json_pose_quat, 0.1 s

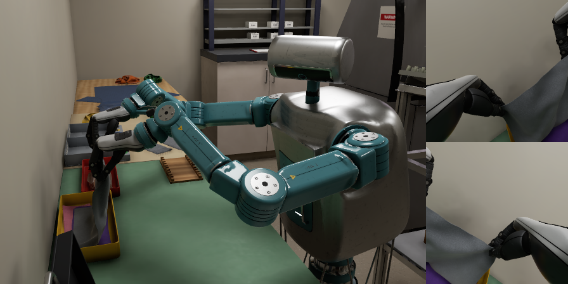R 702 -163 207, 37 17 -91, 93 -1 37, 0, tips 15 43 125, 25 49 125, 4 48 126. L 696 43 206, 37 -18 -91, -93 1 -38, 0, tips 12 -42 126, 21 -49 125, 4 -49 126. Base. Camera 701 1020 589, -27 -91 -31, -96 28 0
{"right": {"position": [0.702, -0.163, 0.207], "rotation": [0.074, 0.682, 0.701, 0.192], "gripper": 0.000, "thumb": [0.015, 0.043, 0.125], "index": [0.025, 0.049, 0.125], "middle": [0.004, 0.048, 0.126]}, "left": {"position": [0.696, 0.043, 0.206], "rotation": [0.075, -0.676, 0.706, -0.197], "gripper": 0.000, "thumb": [0.012, -0.042, 0.126], "index": [0.021, -0.049, 0.125], "middle": [0.004, -0.049, 0.126]}, "base": [0.000, 0.000, 0.000]}

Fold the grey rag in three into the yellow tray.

{"right": {"thumb": [0.017, 0.064, 0.116], "index": [0.020, 0.036, 0.120], "middle": [0.005, 0.039, 0.121]}, "left": {"position": [0.696, 0.043, 0.207], "rotation": [0.074, -0.676, 0.707, -0.197], "thumb": [0.018, -0.068, 0.116], "index": [0.019, -0.036, 0.119], "middle": [0.005, -0.040, 0.122]}}
